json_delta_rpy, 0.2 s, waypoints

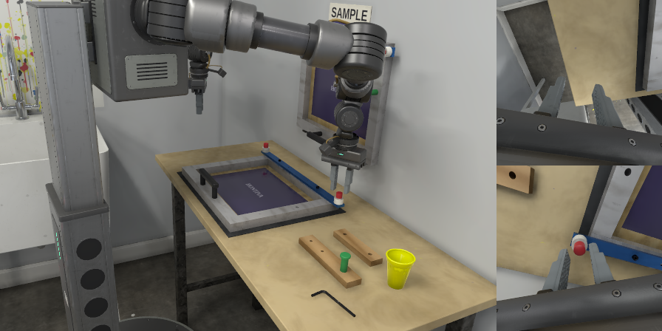R 536 -289 82, 0 0 -100, -41 91 0, 29. L 400 340 171, 0 0 -100, -50 -87 0, 40. Base. Camera -285 -1127 602, 49 79 -37, 86 -51 3

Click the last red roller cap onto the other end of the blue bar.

{"right": {"position": {"x": 0.1, "y": 0.1, "z": -0.3}, "rotation": {"roll": 0.0, "pitch": 0.0, "yaw": -0.3}, "grip": 0.00}, "left": {"position": {"x": -0.1, "y": 0.0, "z": 0.2}, "rotation": {"roll": 0.1, "pitch": 0.0, "yaw": -0.2}}}
